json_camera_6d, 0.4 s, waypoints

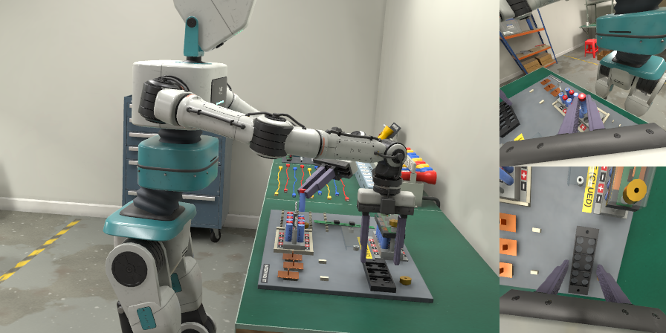R 317 222 1525, -5 98 19, 100 7 -6, 69. L 161 74 1813, -67 56 -48, -67 -18 73, 17. Base. Camera 554, 5 -98 -19
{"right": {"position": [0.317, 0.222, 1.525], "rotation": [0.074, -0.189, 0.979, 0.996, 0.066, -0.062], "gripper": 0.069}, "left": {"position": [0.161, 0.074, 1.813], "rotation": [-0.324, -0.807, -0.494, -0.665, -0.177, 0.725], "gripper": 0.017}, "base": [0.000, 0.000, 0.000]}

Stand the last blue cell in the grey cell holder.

{"right": {"position": [0.317, 0.227, 1.527], "rotation": [0.074, -0.190, 0.979, 0.996, 0.066, -0.062], "gripper": 0.069}, "left": {"position": [0.161, 0.089, 1.815], "rotation": [-0.362, -0.811, -0.460, -0.554, -0.209, 0.806], "gripper": 0.000}, "base": [0.000, 0.000, 0.000]}
